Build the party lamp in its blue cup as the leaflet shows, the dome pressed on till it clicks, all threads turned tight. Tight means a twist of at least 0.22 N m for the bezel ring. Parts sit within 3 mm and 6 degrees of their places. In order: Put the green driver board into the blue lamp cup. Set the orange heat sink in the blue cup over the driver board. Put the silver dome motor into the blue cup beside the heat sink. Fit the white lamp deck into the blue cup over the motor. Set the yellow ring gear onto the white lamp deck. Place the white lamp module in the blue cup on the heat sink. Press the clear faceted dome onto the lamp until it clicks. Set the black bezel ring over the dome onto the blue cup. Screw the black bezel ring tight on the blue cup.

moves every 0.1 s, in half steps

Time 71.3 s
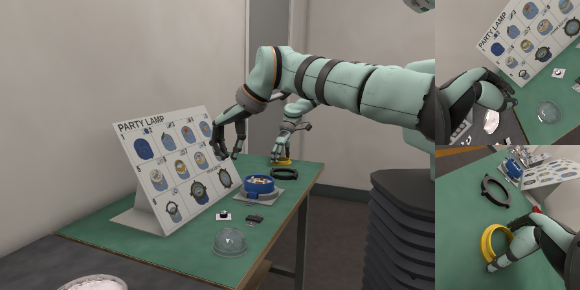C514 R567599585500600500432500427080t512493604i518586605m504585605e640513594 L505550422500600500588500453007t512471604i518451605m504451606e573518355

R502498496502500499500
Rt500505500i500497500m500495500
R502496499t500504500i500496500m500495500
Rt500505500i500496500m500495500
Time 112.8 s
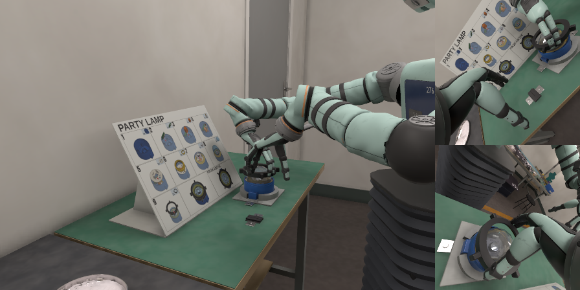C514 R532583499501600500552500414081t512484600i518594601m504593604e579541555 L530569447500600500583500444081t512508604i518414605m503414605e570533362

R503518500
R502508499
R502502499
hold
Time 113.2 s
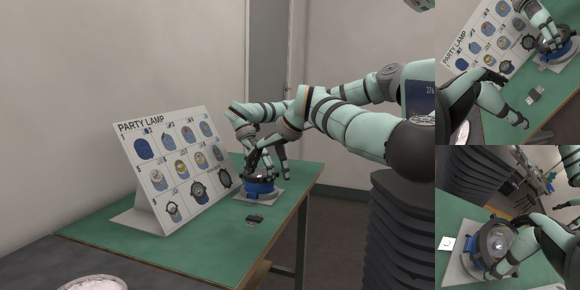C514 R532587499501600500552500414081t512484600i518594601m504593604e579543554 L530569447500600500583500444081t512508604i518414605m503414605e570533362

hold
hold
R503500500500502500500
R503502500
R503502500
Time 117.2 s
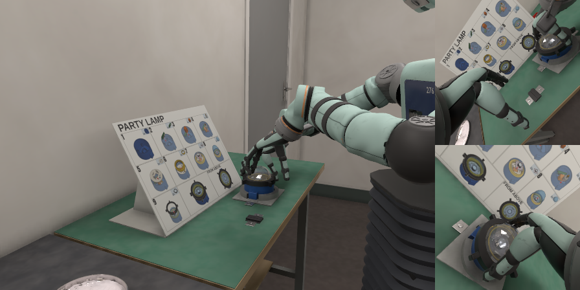C514 R531588499501600500414500551081t513483600i518595601m503595603e585556553 L530569447500600500583500444081t512508604i518414605m503414605e570533362

R503484500500478500500t499496497i500506496m500507495
R504490499500462500500t498496498i500504498
R504494499500436500500t501497498m500504497
R503496500500414500500
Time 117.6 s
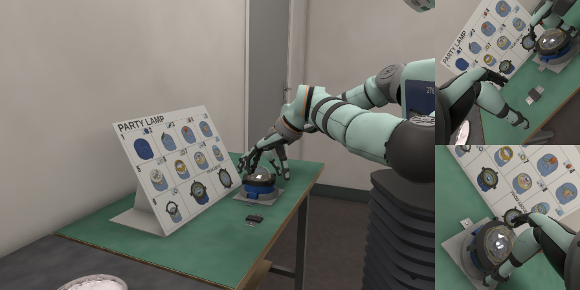C514 R532586498501600501402501522081t511479597i518600598m503601599e588554559 L530569447500600501583500444081t512508604i518414605m503414605e570533362

R504496502498406501500
R504496502498404501500
R504496502497404500500
R503496500497404500500
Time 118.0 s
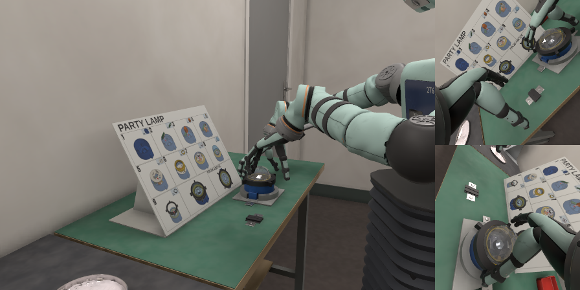C514 R532586499500600501412501452081t513478597i518600598m503601599e595549570 L530569447500600500583500444081t512508604i518414605m503414605e570533362

R501496502497404500500e499488506
R501496502497404500500
R501496502499404498500
R501496502499404498500
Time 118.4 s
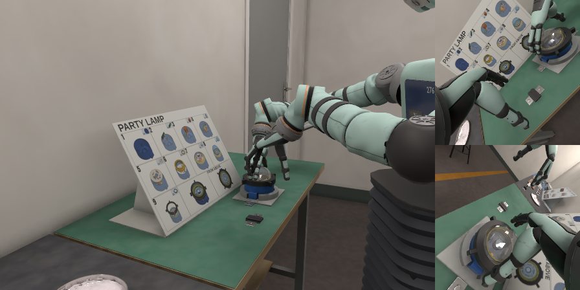C514 R532586499500600501467501406081t513478597i518600598m503601599e593547569 L530569447500600500583500444081t512508604i518414605m503414605e570533362

R502496499499404498500
R502498499499404498500
R503496500500404500500
R503496500500404500500
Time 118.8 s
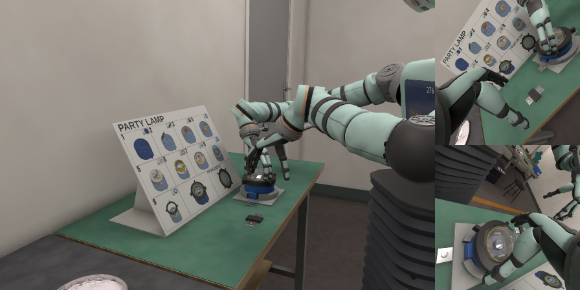C514 R532586500499600499538500408081t513478597i518600598m503601599e583544558 L530569447500600500583500444081t512508604i518414605m503414605e570533362

R502496499502404499500
R502496499502402499500
R502498499503402500500
R502502499503408500500
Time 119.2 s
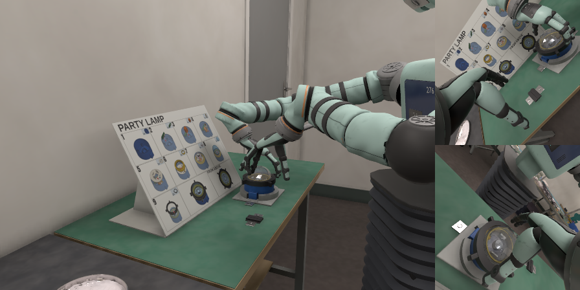C514 R532586500500600499590500457081t513478597i518600598m503601599e573538542 L530569447500600500583500444081t512508604i518414605m503414605e570533362

R502508499503426500500e474474441
R503514500503446500500e482478458
R501512502501466502500e490490472
R501508502501484502500e495496481
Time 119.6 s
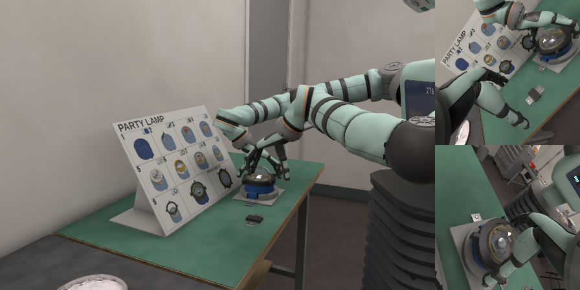C514 R531589500500600499600500499081t513478597i518600598m503601599e569534534 L530569447500600501583500444081t512508604i518414605m503414605e570533362

hold
hold
R504498502500500500500
hold
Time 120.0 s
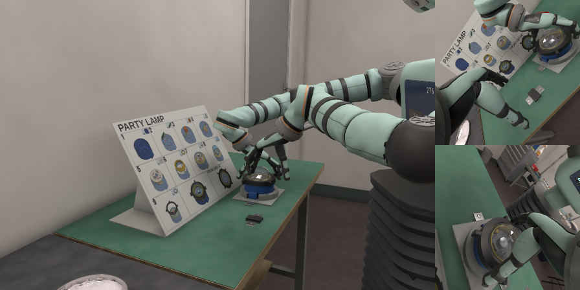C514 R531590500500600500600500501081t513478597i518600598m503601599e569534534 L530569447500600500583500444081t512508604i518414605m503414605e570533362

R503496500
hold
Rt500505503i500494503m500495503
R503496500
Ri500495503m500495503
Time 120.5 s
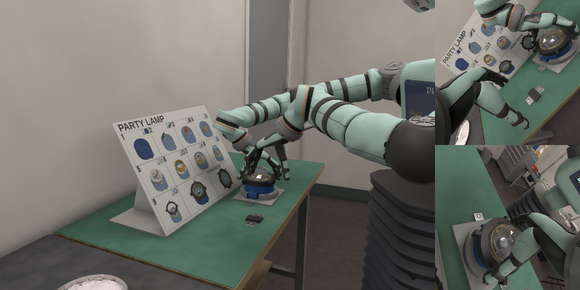C514 R531590500500600499600500501081t512481599i518596600m503598601e569534533 L530569447500600500583500444081t512508604i518414605m503414605e570533362

Ri500501499m500495503
R503498500t501500500m500495503
Rt500497498m500497501
R503498500500512500500t500504502i500495503m500498500
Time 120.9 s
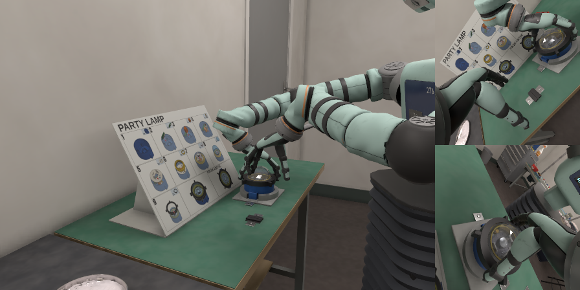C514 R531590499500600499600500501081t513482599i518597599m503595603e569534533 L530569447500600500583500444081t512508604i518414605m503414605e570533362

R503498500500534500500t500512504i500490504m500495500
R504498502500560500500t500519506i500487505m500493501
R504498502500584500500t500516504i499488504m500492501
R504498502500596500500t501517504i499487504m500491502
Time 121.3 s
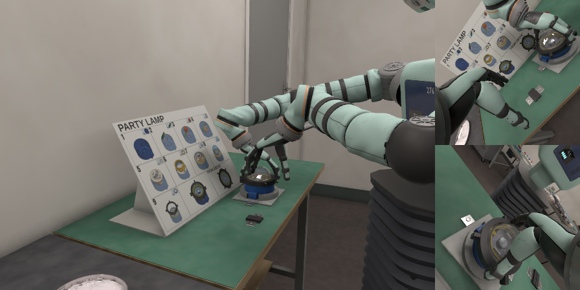C514 R532590499500600500591500460081t512485600i518594601m504594603e571536541 L530569447500600501583500444081t512508604i518414605m503414605e570533362

R504498502498600501500
R503498500498602501500
R503500500498602501500t500516504
R503500500498602501500
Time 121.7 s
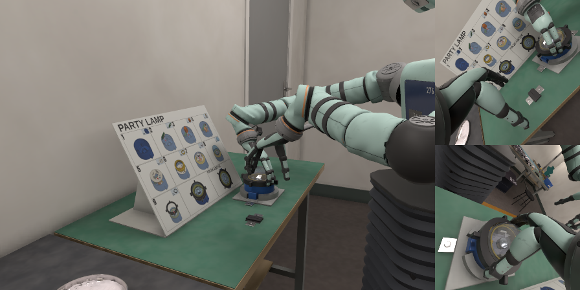C514 R532590499500600501538501407081t513485601i518594601m504594603e581540559 L530569447500600501583500444081t512508604i518414605m503414605e570533362

R503500500498600501500
R503500500500600500500
R501500502500602500500
R500500500498602501500
